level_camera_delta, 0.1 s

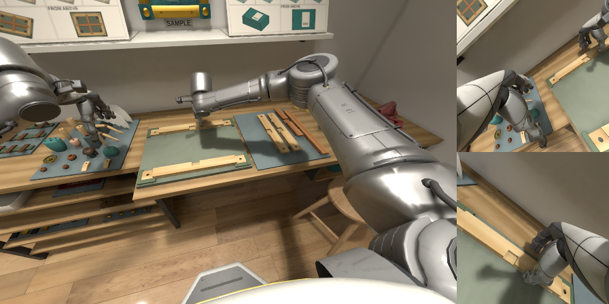R -144 429 634, -2 100 0, -28 0 96, 50, tips 13 18 134, 25 84 135, 7 83 135, -12 84 131. L -397 294 399, 0 100 0, 23 0 -97, 104, tips 9 10 133, 25 -112 135, 6 -113 135, -11 -113 131. Base. Head -13 46. Camera 495, 0 72 69, 100 0 0

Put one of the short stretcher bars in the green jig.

R547493500500478500499t500499500m500500500 L501500500500500500500 B500500500
